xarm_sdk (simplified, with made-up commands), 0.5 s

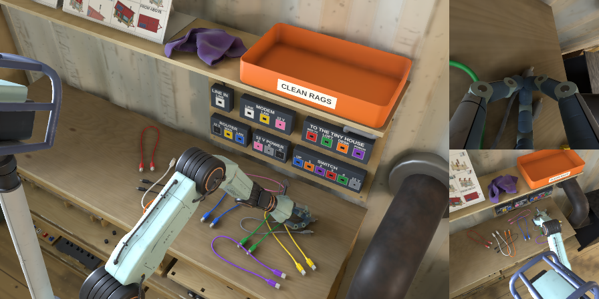R 626 -260 19, 45 -69 -56, -62 -70 35, 2, tips 0 -9 146, 7 4 144, -8 7 146. Base. Camera -347 -514 1298, 61 37 -70, 51 -86 0
arm.set_servo_cartesian([626.5, -259.8, 18.7, 147.9, -48.4, -16.7])
arm.set_gripper_position(14)
arm.move_thumb(0.0, -9.4, 146.1)
arm.move_index(6.9, 3.8, 144.1)
arm.move_middle(-7.6, 7.0, 145.9)
base.move(0.0, 0.0, 0.0)

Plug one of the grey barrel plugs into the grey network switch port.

arm.set_servo_cartesian([632.3, -272.3, 19.1, 147.3, -48.8, -16.3])
arm.set_gripper_position(154)
arm.move_thumb(0.0, -20.9, 147.1)
arm.move_index(17.9, 10.5, 146.9)
arm.move_middle(-18.4, 10.6, 146.9)
